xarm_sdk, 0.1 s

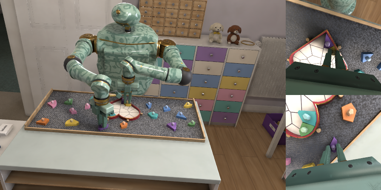R 633 -66 35, 0 0 -100, 64 76 0, 20. L 424 33 39, 1 0 -100, -3 100 0, 13. Base. Camera 1533 108 734, -86 1 -51, -3 100 6
right.set_servo_cartesian([633.2, -65.8, 34.9, -179.8, -0.2, 139.9])
right.set_gripper_position(152)
left.set_servo_cartesian([423.5, 33.3, 38.7, -179.8, 0.3, -178.4])
left.set_gripper_position(98)
base.move(0.0, 0.0, 0.0)

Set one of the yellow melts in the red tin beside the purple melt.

right.set_servo_cartesian([632.5, -65.5, 35.2, -179.9, -0.2, 139.9])
right.set_gripper_position(67)
left.set_servo_cartesian([424.2, 33.3, 39.2, -179.8, 0.3, -178.4])
left.set_gripper_position(175)
